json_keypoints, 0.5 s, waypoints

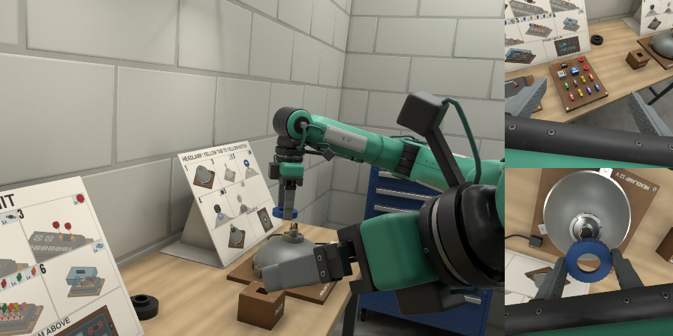R 512 -448 161, -1 -1 -100, -25 97 -1, 58. L 453 191 288, 60 -62 -51, -74 -67 -6, 110. Base. Camera 487 578 446, 11 -98 -18, -99 -12 8
{"right": {"points": [513.1, -446.6, 280.5, 521.6, -485.7, 160.8, 502.3, -409.7, 160.3]}, "left": {"points": [380.8, 265.2, 349.4, 404.7, 147.5, 284.6, 500.9, 234.7, 292.1]}, "base": [0.0, 0.0, 0.000]}

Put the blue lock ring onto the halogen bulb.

{"right": {"points": [499.1, -450.2, 273.7, 506.9, -486.7, 154.0, 489.0, -415.9, 153.5]}, "left": {"points": [380.3, 265.1, 349.5, 404.3, 147.4, 284.7, 500.4, 234.6, 292.3]}, "base": [-0.1, 0.2, 0.000]}
